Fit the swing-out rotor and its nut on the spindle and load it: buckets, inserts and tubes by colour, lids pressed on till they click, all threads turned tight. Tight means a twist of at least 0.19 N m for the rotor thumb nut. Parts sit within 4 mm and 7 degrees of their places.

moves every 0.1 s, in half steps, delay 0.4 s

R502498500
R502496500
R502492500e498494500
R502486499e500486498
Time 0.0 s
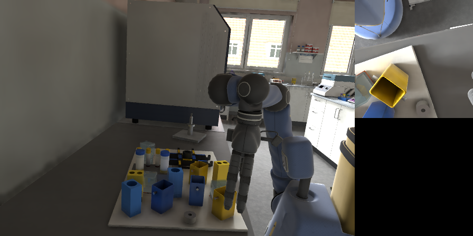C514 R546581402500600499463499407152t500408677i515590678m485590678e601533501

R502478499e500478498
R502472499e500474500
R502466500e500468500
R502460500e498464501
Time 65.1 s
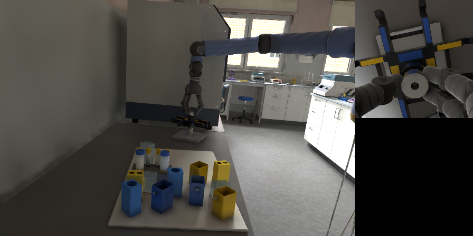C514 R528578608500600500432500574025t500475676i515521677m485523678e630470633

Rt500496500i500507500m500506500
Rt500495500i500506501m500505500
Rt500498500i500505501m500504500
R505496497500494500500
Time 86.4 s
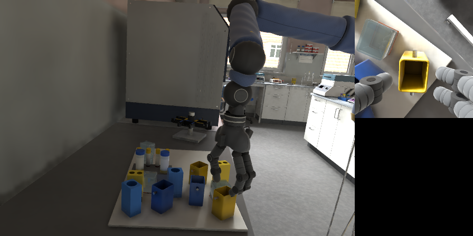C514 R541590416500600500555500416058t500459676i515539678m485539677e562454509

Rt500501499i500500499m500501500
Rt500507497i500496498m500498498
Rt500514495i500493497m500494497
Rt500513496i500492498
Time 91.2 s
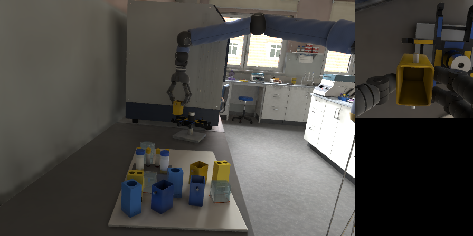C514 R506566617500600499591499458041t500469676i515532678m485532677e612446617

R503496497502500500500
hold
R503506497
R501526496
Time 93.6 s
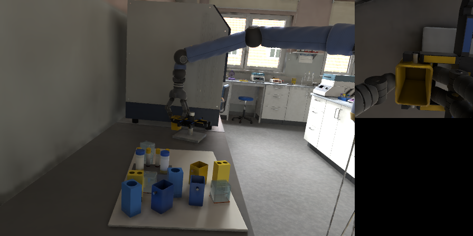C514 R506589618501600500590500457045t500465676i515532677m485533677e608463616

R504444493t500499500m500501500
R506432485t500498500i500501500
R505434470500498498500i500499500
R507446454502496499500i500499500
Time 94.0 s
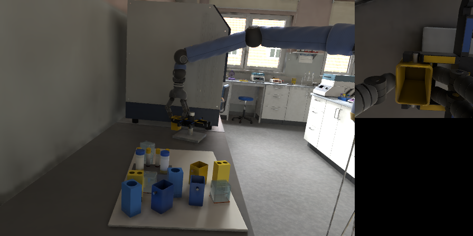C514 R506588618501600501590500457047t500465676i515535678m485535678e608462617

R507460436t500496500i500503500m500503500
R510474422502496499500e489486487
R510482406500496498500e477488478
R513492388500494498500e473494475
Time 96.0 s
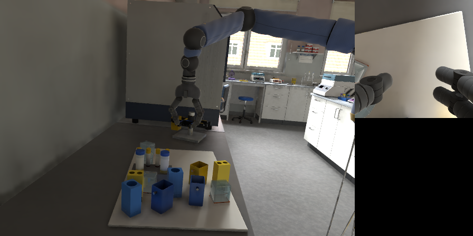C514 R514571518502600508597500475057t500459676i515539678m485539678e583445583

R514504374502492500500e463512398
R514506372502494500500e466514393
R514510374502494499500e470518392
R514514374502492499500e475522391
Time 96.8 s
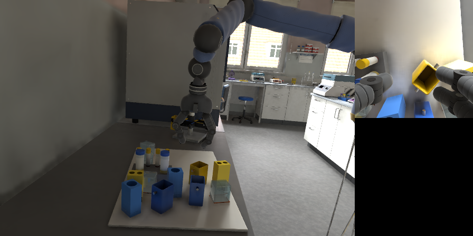C514 R520574460502599513599500485057t500459676i515539678m485539678e565444532

R507532444500496502500
R506532465
R502526482
R502510492
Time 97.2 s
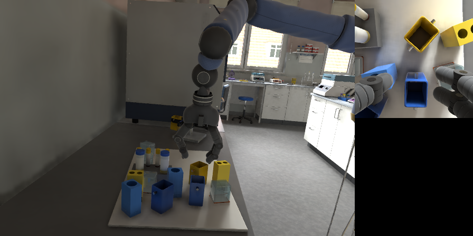C514 R521579439502599514599500489057t500459676i515539678m485539678e562449514

hold
hold
R502498499
hold
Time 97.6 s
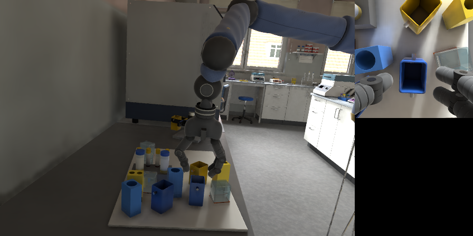C514 R522585432501599515600500490057t500459676i515539678m485539678e562453509

R502502499
R502516499
R500534498500498500500
R501540496
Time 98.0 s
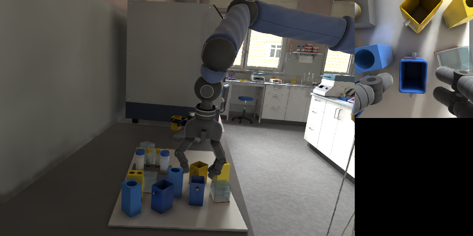C514 R522586432501599514600500490057t500459676i515539678m485539678e562453509

R501536496t500504500i500496500m500496500
R504522499500500500500t500512500i500488500m500489500
R504508499i500488500m500489500
Rt500501500i500499500m500499500
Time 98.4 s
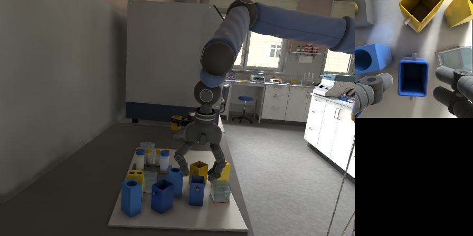C514 R522590432501599514600500491057t500459676i515539678m485539678e561456508

R502500499t500504498i500498499m500498499
Rt500510497i500494498m500494498
Rt500514496i500490497m500491498
Rm500491498
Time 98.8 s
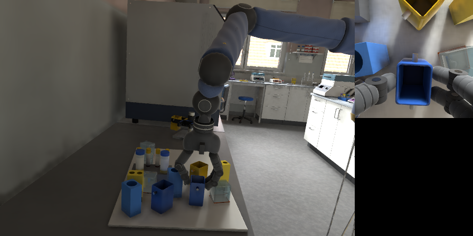C514 R522595432501599514600500491042t500467677i515532678m485532678e561460507

Rt500514496i500489497m500489497
hold
Rm500489498
hold
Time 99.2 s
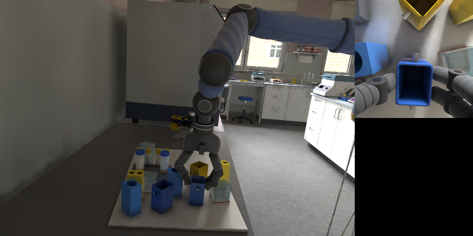C514 R522596432501599514600500491041t500468676i515531678m485532677e561460507

hold
R502482499
R502460499e502474499
R502438500
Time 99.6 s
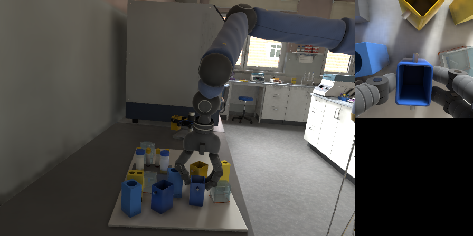C514 R522596432501599514600500491041t500468676i515531678m485531677e561460507

R503426503500498500500
R502426511
R501436521500496500500e510438509
R502446535500492498500e513430513
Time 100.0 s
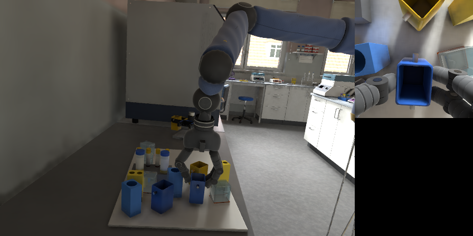C514 R522592432501599514600500491041t500468676i515531678m485531678e561457508

R503448548500488498500e512444534
R501454564500484500500e512460554
R498462576500482500500
R499470588502480500500
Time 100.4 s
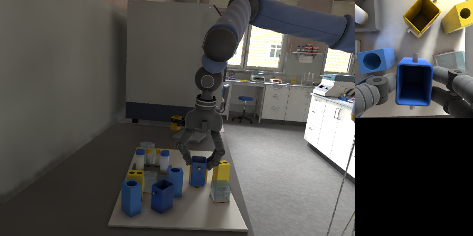C514 R522576436500599514600500494041t500468676i515531678m485531678e564441513

R499474597502478500500
R500478601500476498500e519490593
R499482607500476498500
R500488613502474500500
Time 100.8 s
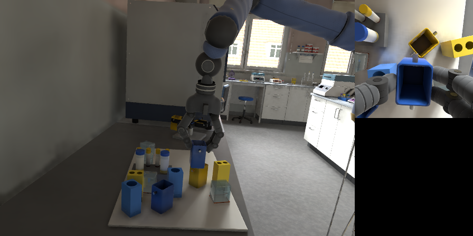C514 R521568451499599514600500506041t500468676i515531678m485531678e567432528

R500492619502474500500
R500492621500474500500e537488595
R500494621500472498500e541490594
R500494621502472499500e542494590
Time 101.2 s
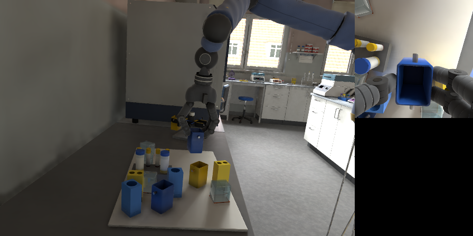C514 R521565470497599513598500522041t500468676i515531678m485531678e571429543

R500496621502472500500e546496589
R499496623502472500500e550498590
R499494623500472500500e553504589
R500494621500472500500e554502583
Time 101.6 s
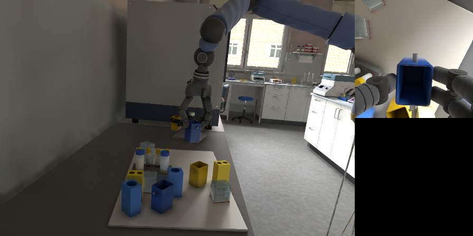C514 R520564500494599512590500544041t500468676i515531678m485531678e582426570

R500496621502472500500e556502577
R498496621502472500500e556506573
R498494621502472500500e557510571
R498494619502474500500e559534580
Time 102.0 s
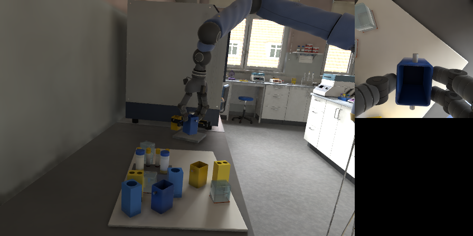C514 R519564528492599511578500562041t500468676i515531678m485531678e594425589

R499494617502474500500e564570594
R499496617500474500500e562592591
R499498615500474500500e560580576
R499502597502478500500e547564554
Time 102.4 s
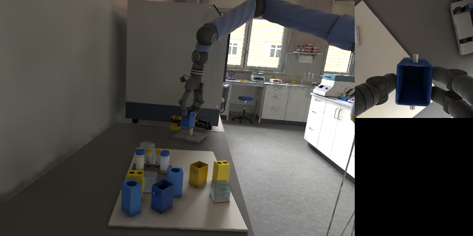C514 R519564551490599509565500576041t500468676i515531678m485531678e604425601

R501508564502484500500e531546534
R501508531502492500500
R502502509
R500496498
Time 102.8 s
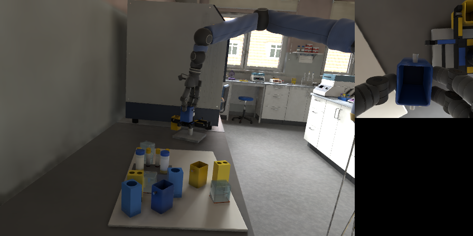C514 R518564577489599506549500587041t500468676i515531678m485531678e618441620

R503496497501500502500
R502496499
hold
hold
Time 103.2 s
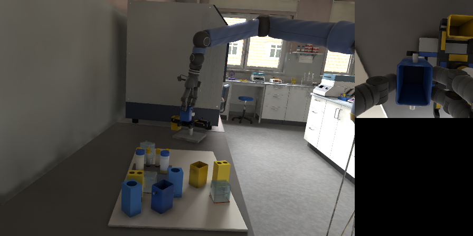C514 R518566587488599506543500590041t500468676i515531678m485531678e622446625

hold
hold
hold
Ri500489498m500488497
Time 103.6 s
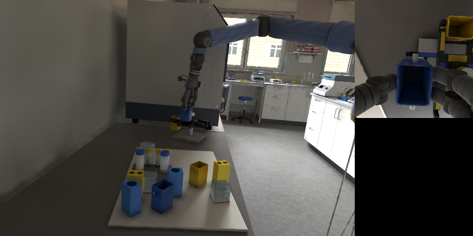C514 R518566587487599507543500590041t500468676i515531678m485531678e622447625

hold
hold
R502512499499498498500
R500532498497498497500
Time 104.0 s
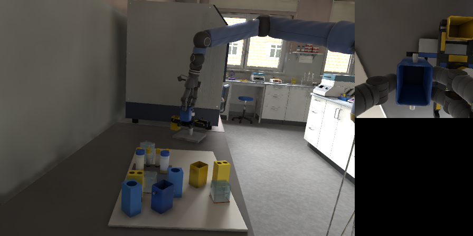C514 R518566587487599507543499590041t500468676i515531678m485531678e622446625

R500550498
R502558499
R502562499500500500500e484544496
R502558499e488552499
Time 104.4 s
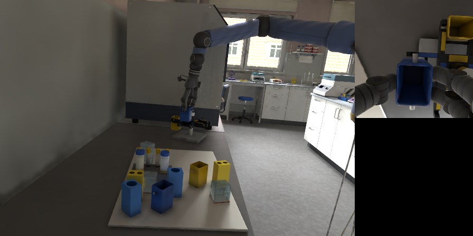C514 R518568587488599506542500591041t500468676i515531678m485531678e621448624

R505546497
R505532497
R503514497
R502502499
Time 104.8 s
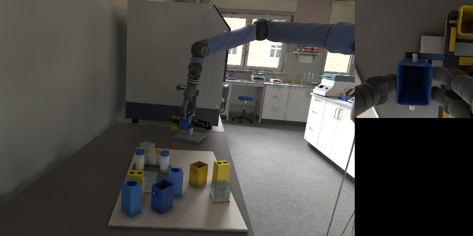C514 R518582587489599505542500591041t500468676i515531678m485531678e618456624

hold
hold
hold
hold
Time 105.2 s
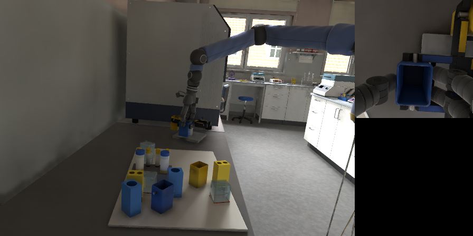C514 R518588587489599505542500591041t500468676i515531678m485531678e618459624

hold
hold
hold
hold
